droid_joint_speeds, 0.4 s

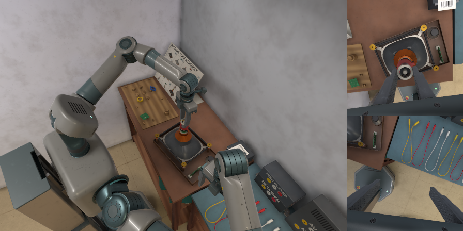R joints 123 76 -80 129 -55 116 -118, 348 -400 379, 0 0 -100, 0 -100 0, 128. L joints 115 15 -103 98 113 -81 67, 558 -1 271, 0 0 -100, -20 -98 0, 38. Torso joints 634. Base. Camera 54 -508 1144, 42 50 -76, 78 -63 2

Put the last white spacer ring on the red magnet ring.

[0.00, 0.00, 0.00, 0.00, 0.00, 0.00, 0.00, 0.00, -0.08, 0.00, -0.04, 0.05, -0.10, 0.08, 0.05, 0.75, 0.000, 0.000, 0.000, 0.000]
